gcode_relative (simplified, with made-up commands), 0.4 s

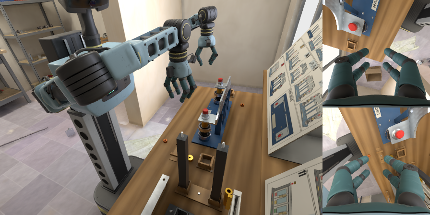R 407 15 229, 1 0 -100, 94 -34 1, 32, tips 18 -24 131, 19 24 131, -19 24 131, -19 -24 131. L 406 388 230, 1 0 -100, -94 -34 -1, 32, tips 19 24 131, 19 -24 131, -19 -24 131, -19 24 131. Base. Camera 620 -497 543, -42 72 -55, 89 45 -10

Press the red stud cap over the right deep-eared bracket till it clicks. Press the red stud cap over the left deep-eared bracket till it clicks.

T1 G91 G1 X0.1 Y0.5 Z0.1 A0.0 B0.0 C0.0 S32.3
T2 G91 G1 X0.6 Y0.8 Z0.6 A0.0 B0.0 C0.0 S32.5
